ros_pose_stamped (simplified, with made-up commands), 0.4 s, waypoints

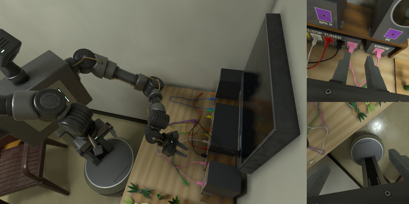R 455 40 468, 0 0 -100, 1 -100 0, 110. L 656 301 192, 70 31 -64, 42 -91 1, 28. Base. Camera 835 32 1084, -47 37 -80, 74 66 -13
right_pose: {position: {x: 0.4548, y: 0.0399, z: 0.4677}, orientation: {x: 1.000, y: 0.003, z: 0.000, w: 0.001}}
right_gripper: {position: 0.1100}
left_pose: {position: {x: 0.6556, y: 0.3006, z: 0.1921}, orientation: {x: -0.885, y: -0.197, z: -0.413, w: 0.086}}
left_gripper: {position: 0.0278}
base: {forward: 0.0000, left: 0.0000, turn_left: 0.000}

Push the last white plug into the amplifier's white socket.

right_pose: {position: {x: 0.4546, y: 0.0401, z: 0.4677}, orientation: {x: 1.000, y: 0.003, z: 0.000, w: 0.001}}
left_pose: {position: {x: 0.5772, y: 0.3147, z: 0.1462}, orientation: {x: -0.864, y: -0.375, z: -0.333, w: -0.049}}
base: {forward: 0.0002, left: 0.0000, turn_left: 0.000}
